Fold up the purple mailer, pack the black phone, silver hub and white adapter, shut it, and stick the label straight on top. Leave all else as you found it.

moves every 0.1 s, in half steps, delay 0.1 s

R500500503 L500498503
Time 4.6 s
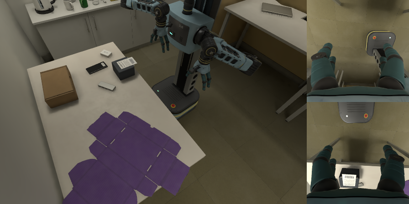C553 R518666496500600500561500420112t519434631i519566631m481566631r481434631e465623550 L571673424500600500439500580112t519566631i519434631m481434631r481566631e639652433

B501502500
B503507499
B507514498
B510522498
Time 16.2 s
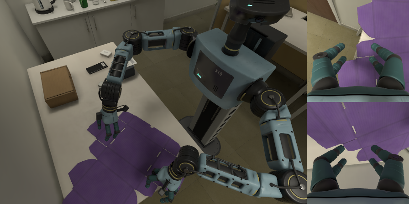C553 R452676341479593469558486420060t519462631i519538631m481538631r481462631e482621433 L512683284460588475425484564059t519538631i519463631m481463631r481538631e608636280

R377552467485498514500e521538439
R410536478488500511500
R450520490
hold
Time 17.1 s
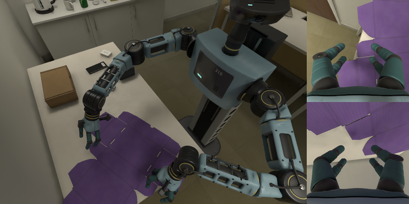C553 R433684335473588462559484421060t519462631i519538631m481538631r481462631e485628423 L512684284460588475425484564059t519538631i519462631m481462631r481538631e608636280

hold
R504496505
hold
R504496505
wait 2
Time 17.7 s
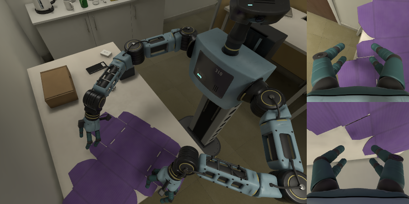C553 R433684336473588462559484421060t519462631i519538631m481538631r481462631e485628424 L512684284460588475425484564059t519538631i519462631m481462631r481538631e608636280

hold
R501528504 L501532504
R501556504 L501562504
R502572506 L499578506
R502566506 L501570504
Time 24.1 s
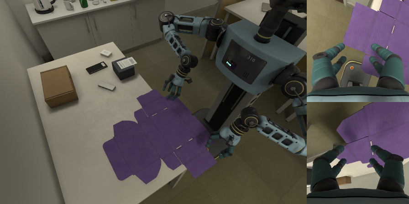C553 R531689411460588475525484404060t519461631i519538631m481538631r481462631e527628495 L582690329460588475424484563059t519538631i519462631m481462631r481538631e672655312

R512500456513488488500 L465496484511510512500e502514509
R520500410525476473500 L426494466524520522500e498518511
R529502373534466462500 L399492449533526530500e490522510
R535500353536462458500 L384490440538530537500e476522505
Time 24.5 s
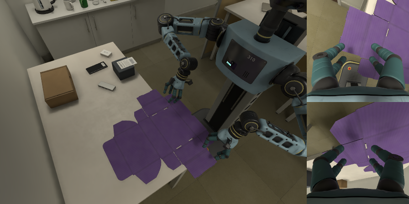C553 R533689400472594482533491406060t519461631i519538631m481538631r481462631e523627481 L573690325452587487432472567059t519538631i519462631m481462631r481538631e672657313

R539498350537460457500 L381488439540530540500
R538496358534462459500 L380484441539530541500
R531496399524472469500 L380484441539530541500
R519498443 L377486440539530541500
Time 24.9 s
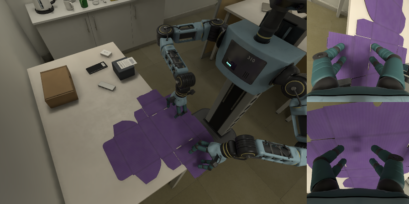C553 R539689378496600498550500413060t519461631i519538631m481538631r481462631e524628453 L553688316436575515451445568059t519538631i519462631m481462631r481538631e663662314

L377486443539530541500
L376486446537528539500
L383488448536528538500
L387490450535526536500
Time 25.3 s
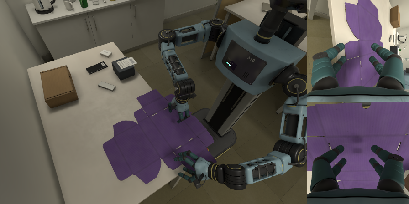C553 R540689375500600500552500415060t519461631i519538631m481538631r481462631e525628450 L534686307427555541475423559059t519538631i519462631m481462631r481538631e642666317

R501498502500500500500 L412492466527520529500
L446492485514512519500
hold
L495494504
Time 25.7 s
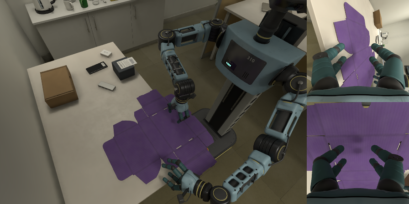C553 R540689375500600500553500415060t519461631i519538631m481538631r481462631e525628450 L522685302426540553491415551059t519538631i519462631m481462631r481538631e625660320

hold
L500498503500500500500
hold
R500500503
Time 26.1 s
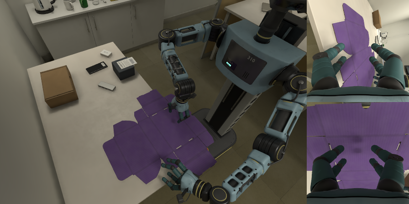C553 R540689375500600500552500415060t519461631i519538631m481538631r481462631e525628450 L522685302425540553491415551059t519538631i519462631m481462631r481538631e625660320

hold
R502508503
R502538503
R502568503500498500500 L502498503
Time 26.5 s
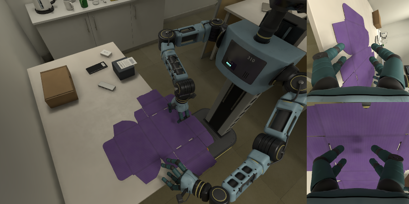C553 R540690375500600500552500415060t519461631i519538631m481538631r481462631e525628450 L522685302426540554491415551059t519538631i519462631m481462631r481538631e624660320

R502576503
R501564504497498502500 L502498503
R504538505491500514500
R505518506484500525500e495494514 L505498504
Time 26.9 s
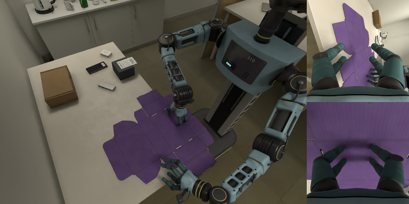C553 R540700375499600499553500415060t519461631i519538631m481538631r481462631e525633450 L522685302426540554491415551059t519538631i519462631m481462631r481538631e624660320

R505516506479500536500
R505516506478500534500t500501501 L495504506
R504516505484500525500 L474518525502498499500
Rt499501501 L451530547
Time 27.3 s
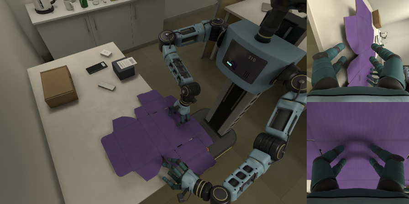C553 R541700376482598488553500415060t519461631i519538630m481538631r481462631e524631452 L523685303425540554491415551059t519538631i519462631m481462631r481538631e624660320

Ri500501501 L436534561502498499500
L432526566
L436518561
R496516501502500499500m500501500 L447506553497502502500
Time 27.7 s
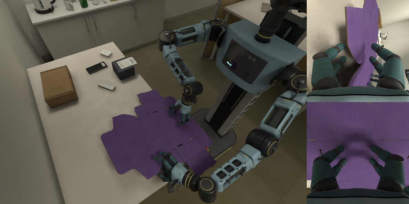C553 R541700376478597486553500415060t519461631i519537631m481538631r481462631e524631452 L513690312425540553491414550059t519538631i519462631m481462631r481538631e619660324

R494518499509500486500t500502501 L475484539484518509500t500492499i500512498m500512498r500488498
R492518499517500472500 L504462525472534519500t500495500i500505500m500505500r500495500
R490520497522500463500m500501501 L525452513463548528500t500495500i500505500m500505500r500495500
R492522496524500462500i500502501m500501501 L534450509460554533500t500496499i500507499m500506499r500494499
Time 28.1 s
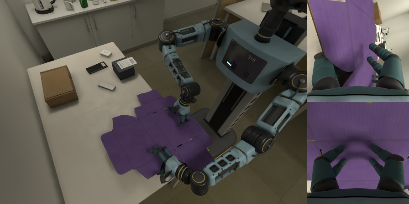C553 R541700375489599494553500415060t519462631i519538631m481538630r481462631e525632451 L510687319430540559505420560049t519532631i519467631m481468631r481532631e614658326

R494522499517498470500 L538454507459554536500t500497499
L542458506461554537500t500494499i500512498m500510498r500490498
L544464509460554540500t500500501i500501501m500499501r500502501
Ri500499500 L550470513461554542500m500497501
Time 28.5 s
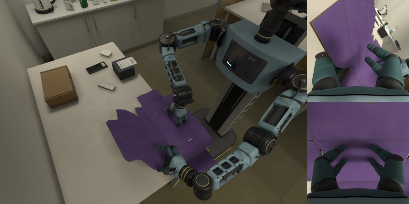C553 R540700375501600500552500415062t519462632i519540632m481538630r481462630e525633449 L516681319439541568534437569039t519528630i519473630m481474630r481525629e614655324

Rt500502500r500501502 L554478519458550544500i500497501m500495501
Rm500502502 L558484524457546545500
R502520503i500498500 L562494526458544547500m500499500e558532484
Rt500502499i500498499 L561504527458542547500i500503500
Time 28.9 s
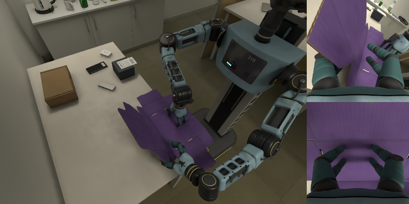C553 R540700375501600501553500415062t519462632i519540632m481538631r481462631e525633449 L525677322447544573565466568047t519530631i519466632m481469631r481529631e618657322

Ri500498499 L556526528458542547500i500505500
L549546528456540548500i500506499
Rt500499500 L532568536457536545500i500507499
L520580543459532539500i500508499
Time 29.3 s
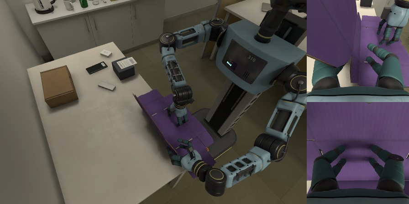C553 R540700375501600500553500415058t519464631i519537631m481537631r481461631e525633449 L534682326451548573583501555047t519530631i519466632m481469631r481530631e627663320

Rm500503501 L509580546469522526500
L506574541i500508499
Rr500502501 L503560530
Rm500504501 L500548520i500508499
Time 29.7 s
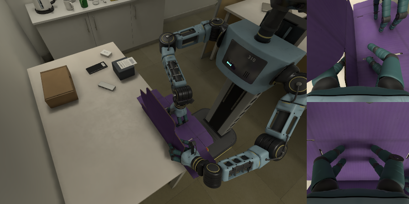C553 R540700375501600500553500415059t519463631i519537631m481537631r481461631e525633449 L535694332452553570587522543046t519530631i519467631m481469631r481530631e632668323

Rt500499500i500501500 L498530511i500509499
Lm500501500
Rm500504500 Li500510499r500504502
Lr500506502
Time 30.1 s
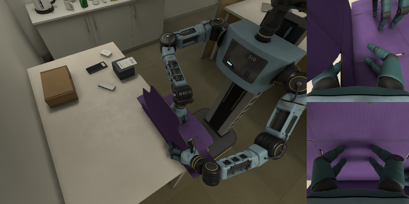C553 R540700375500600500553500415060t519462631i519538631m481538631r481462631e526633449 L536696334452553570588521543046t519530631i519467631m481470631r481526629e632669324

Li500511498r500507502
Rt500501500i500499500m500502500r500503500 Lr500508503
R510502507502500496500t500512500i500488500m500489500r500512500 Li500511498r500509503
R527472512500500500500m500488500 Li500511498
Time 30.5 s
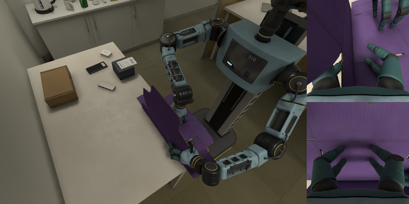C553 R540700375500600500553500415059t519462631i519538631m481538631r481462631e526633449 L536696334453553570588521543045t519530631i519469631m481470631r481526630e632669324

R558458521492500513500t500512500i500488500r500512500 Lr500510503
R592458528482502529500t500512500i500488500m500488500r500512500 Lr500510503
R622478535474502542500t500511500i500489500m500488500r500512500e502476486 Lr500511503
R639498538471502545500t500506499i500491498m500490498r500511498
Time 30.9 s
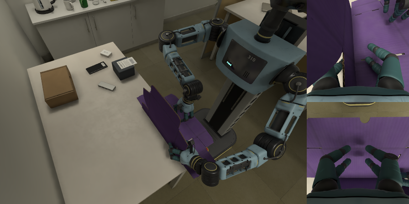C553 R550695378491599495552501415028t519479631i519523631m481525631r481476631e525631450 L535696334453553571588520543043t519530631i519470631m481470631r481527630e632669324

R640520529471500545500t500517493i500474489m500473489r500527488 Li500510499r500512503
R632542518471500542500t500504499i500494498m500494498r500507498
R607568502471500542500t500511496i500484493m500484493r500516493 Lr500513503
R574590484469500546500t500493504i500510505m500509505r500490505 Lr500514503
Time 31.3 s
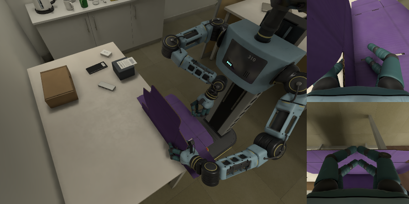C553 R573700382463590478552501415000t519491628i519506626m481508627r481494627e531633435 L535696334453553571588520543043t519530631i519470631m481470631r481527630e632669324

R532586473465500554500t500493503i500510505
R496564468462498559500e576536422 Lr500515503
R475514474471498545500 Li500509498
R469460479486498518500 Lr500516502
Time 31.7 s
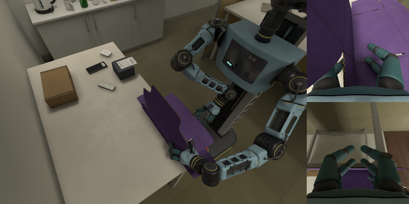C553 R575711378439570463552500415015t519484631i519515631m481515631r481485631e544640422 L535696334453553571588520543043t519530631i519471631m481470631r481527631e631669324

R466426485504500492500
R463416491516502475500 Lr500517502
R452422486522502466500 Lr500518502
R441430482524502462500 Li500508498
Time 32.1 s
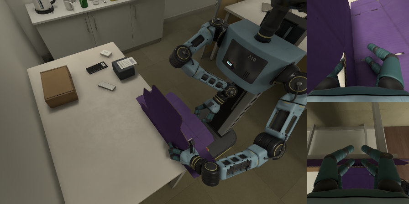C553 R571699376445576466552500415016t519484631i519516631m481515631r481484631e537632427 L535696334453553570588521543042t519530631i519471631m481470631r481527631e631669324

R428440474522500463500 L500524503r500519502
R411452465520500467500m500501500r500499500 Li500507498r500520502
R403474458513502475500 Lr500521502
R405496454e483490533
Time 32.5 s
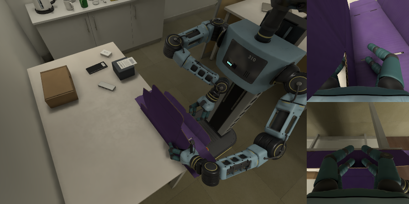C553 R560691372460588476553501415016t519484631i519516631m481518631r481484631e529627438 L535696334453553570588521543042t519530631i519471631m481470631r481527631e632669324

R425508461m500498500e492494516 Li500506499r500522501
R451510475
R496500501m500497500 Li500505499r500523501
R543490527498500504500r500501500
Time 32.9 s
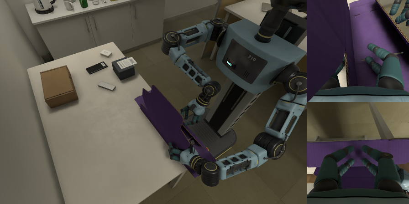C553 R552692368462590477552500415016t519484631i519516631m481517631r481483631e528626440 L535696334453553571588521543042t519530631i519472631m481470631r481528631e631669324

R578496546495500506500 Lr500523501
R593512550492500509500 Li500504500r500524501
R570518560490498493500
R528508577490494467500m500501500 Lr500524500
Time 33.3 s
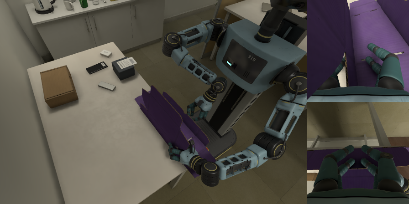C553 R563692374459587474552499415016t519484631i519516631m481515631r481484631e529626438 L535696334453553571588520543043t519530631i519471631m481470631r481528631e631669324

R482494596492490446500 Lr500525500
R453486611491488434500e451490743
R440488613484486432500e486494774 Lr500525500
R440494606472486433500e528494779 Lr500525500
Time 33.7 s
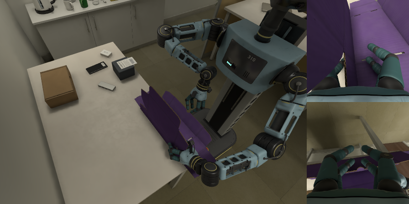C553 R560692391490594467554477419016t519484631i519516631m481516631r481484631e522627470 L535696334453553571588520544043t519530631i519470631m481470631r481529631e631669324

R440500600465488434500e568502759 Li500504499
R438506597460490437500 Lr500526500
R427510596459492443500
R411516595458494451500
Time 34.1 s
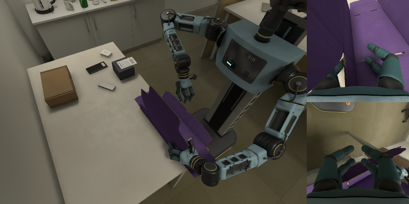C553 R554693405522585453547448428016t519484631i519516631m481516631r481484631e529628501 L535696334453553570588521544043t519530631i519470631m481470631r481529631e632669324

R420514576465498467500
R445508547476500481500 Lr500527500
Li500504500
hold
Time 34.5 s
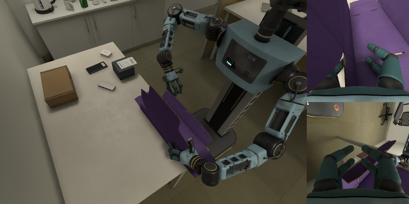C553 R542694417537570439536428440016t519484631i519516631m481516631r481484631e542628518 L535696334453553570588521543043t519530631i519470631m481470631r481529631e631669324

Lr500528500
Li500505500
hold
Lr500529500
hold
R502500496
R501500494
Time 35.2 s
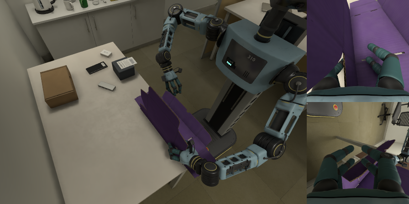C553 R542694417537569438536428441016t519484631i519516631m481516631r481484631e542628518 L535696334453553570588521544044t519530631i519470631m481470631r481529631e631669324

Li500505499r500530500
hold
hold
R497504500 Li500505499
R477522510497496500500
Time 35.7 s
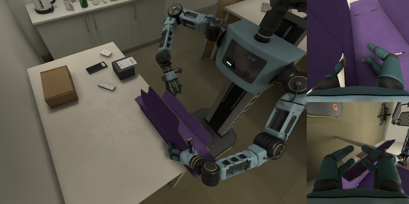C553 R542694417537569438536428441016t519484631i519516631m481516631r481484631e542628518 L535696334453553570588521544043t519530631i519470631m481470631r481529631e631669324

R454538515495492496500
R428522494490492493500
R414494462486496491500
R423474418484498489500
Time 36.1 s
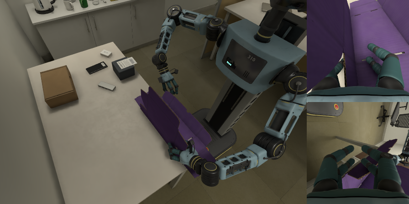C553 R536698418541567438537426444016t519484631i519516631m481516631r481484631e540629516 L535696334453553570588521543043t519530631i519470631m481470631r481529631e631669324

R441470389483500490500e442518413 Lr500530500
R465474378487500492500
R480478394m500502501
R491492462m500503501 Lr500530499
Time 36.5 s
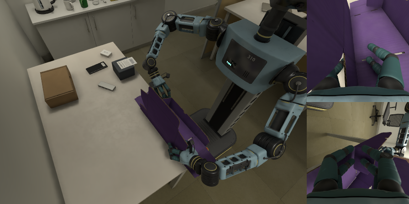C553 R525694402546558433532419452014t519484631i519514630m481514630r481484631e530633501 L535696334453553570588521543043t519530631i519470631m481470631r481530631e631669324

R492500526501502502500i500506502
R471494545506502505500i500507502m500501500 Lr500530499
R441478525510502507500i500505502
R409460486514500509500i500502501e477478460
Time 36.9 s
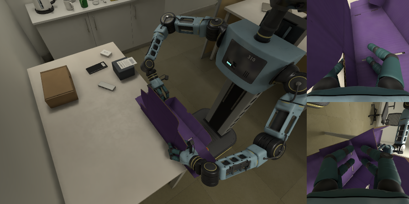C553 R523693402545558432533419452016t519484631i519516631m481516631r481484631e531632502 L535696334453553570588521543044t519530631i519470631m481470631r481530631e631669324

R390448460514502509500i500499500e465478431 Lr500531499
R377444453512504509500e463480415
R369448453509510506500e467486407
R371464449505514504500e473494398
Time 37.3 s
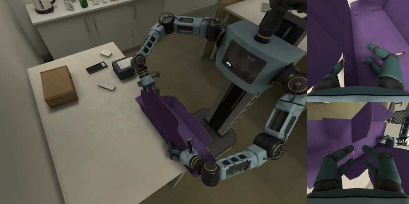C553 R504685398541565437536424445017t519484631i519517631m481516631r481484631e525629490 L535696334453553570588521543044t519530631i519470631m481470631r481530631e631669324

R377484440501516502500e478504381
R401518432501516502500e487524377
R431548432501514502500e499544386
R481564452501512502500 Li500506499
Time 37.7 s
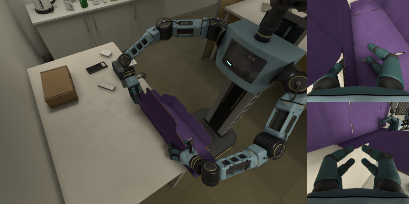C553 R485683389537566435532425442016t519484631i519516631m481516631r481484631e522632471 L535696334453553570588520543044t519530631i519469631m481470631r481530631e631669324

R524568479498510501500
R566562511493498498500
R594554532489486496500
R617538519498480501500
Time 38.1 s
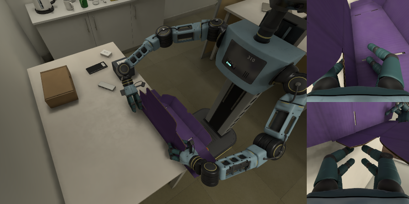C553 R489693386535565433530424442016t519484631i519516631m481516631r481484631e523637475 L535696334453553570588521543044t519530631i519470631m481470631r481530631e632669324

R630522492510480507500e503486543
R613504457521486512500i500501500e494468502
R583492434522492513500e488464464 Li500500499
R547490442517496510500i500504501 Li500496501r500522499
